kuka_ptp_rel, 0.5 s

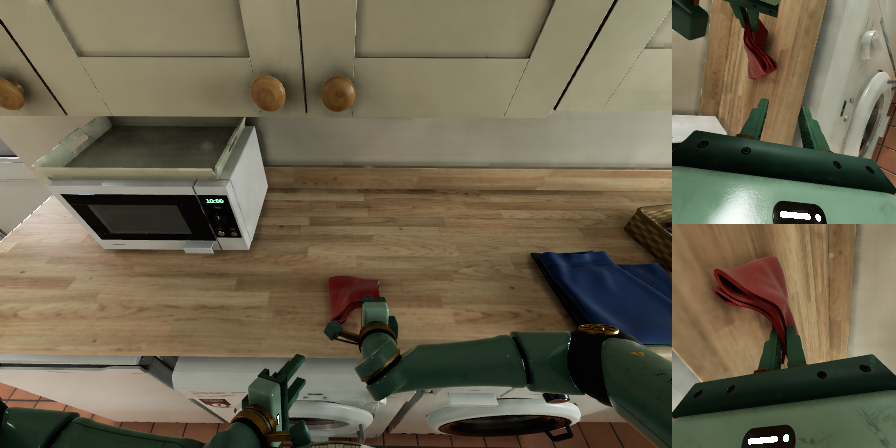R joints 43 25 -100 102 10 -96 42, 419 -75 988, 84 0 -54, 54 0 84, 9. L joints 29 41 -104 118 -22 -75 40, 275 76 977, 75 -38 -53, -58 0 -82, 43. Torso joints 544. Base. Head 0 46. Camera 99 0 1583, 70 0 -72, 0 -100 0

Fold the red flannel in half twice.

R: PTP_REL {A1 -5.24, A2 -0.43, A3 -3.41, A4 -5.31, A5 -13.17, A6 -1.69, A7 8.25}
R: GRIP(5.4)
